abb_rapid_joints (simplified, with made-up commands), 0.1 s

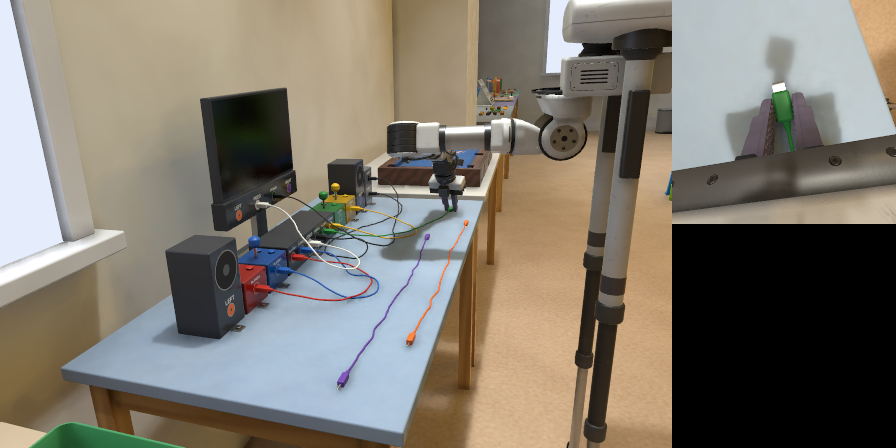R joints -11 91 105 113 -84 -51 -1, 544 -402 15, -8 -41 -91, -98 19 0, 19. Torso joints 593. Base. Camera 301 1340 500, 34 -89 -29, -94 -34 -6
MoveAbsJ [-11.4,90.9,105.1,112.8,-84.4,-50.9,-1.0], v10, fine, tool0;
g_MoveTo 18.7;
Set_torso [592.7];
Set_base [0.0,0.0,0.0];

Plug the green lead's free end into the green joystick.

MoveAbsJ [-11.4,90.8,105.2,112.7,-84.1,-50.8,-1.1], v10, fine, tool0;
g_MoveTo 0.0;
Set_base [-0.1,0.0,0.0];
